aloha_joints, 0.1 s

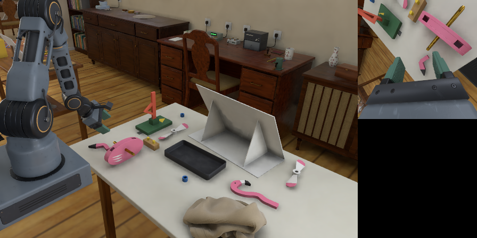R joints -38 29 140 -123 31 23, 398 160 937, 62 -7 -78, -57 -72 -39, 65. Torso joints 585. Base. Camera -167 -838 1556, 62 62 -47, 71 -71 1
[-0.663, 0.498, 2.450, -2.148, 0.549, 0.409, 0.69, 0.585, 0.000, 0.000, 0.000]

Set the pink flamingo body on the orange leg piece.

[-0.588, 0.483, 2.466, -2.261, 0.489, 0.290, 0.69, 0.585, 0.000, 0.000, 0.001]
